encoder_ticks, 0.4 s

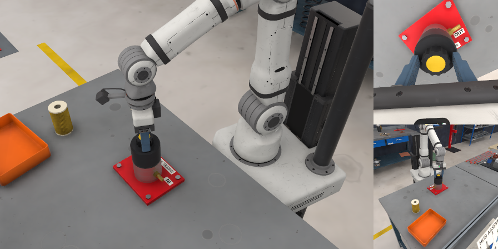R joints 2 -2 121 0 61 -167, 424 -16 150, 0 0 -100, -27 -96 0, 56. Torso joints 386. Base. Camera 641 642 846, -33 -65 -69, -89 46 0
2076,2021,3424,2046,2747,151,56,386,0,0,2048

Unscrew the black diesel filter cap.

2075,2016,3425,2046,2747,416,56,386,0,0,2048
